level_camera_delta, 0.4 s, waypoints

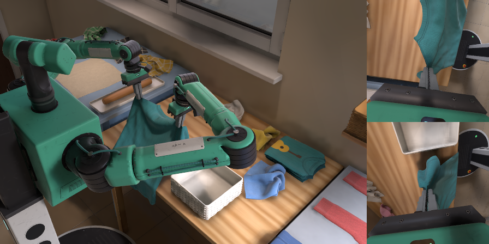R -17 887 1109, -14 98 14, -73 -1 -68, 4. L -195 886 1301, 13 98 -15, -73 -1 -68, 2. Base. Camera 1114, 0 62 78, 100 0 0

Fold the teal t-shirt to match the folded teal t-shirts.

R550527548499500497502 L552525547502500501498 B500500500
